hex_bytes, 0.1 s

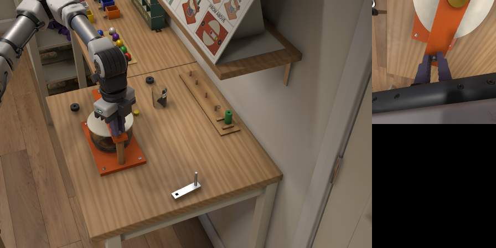R -173 884 951, 0 100 0, 59 0 81, 14. Base. Camera 1028, 1 67 74, 100 -2 0

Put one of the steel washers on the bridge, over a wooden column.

8007FE807800800800E8A800800800
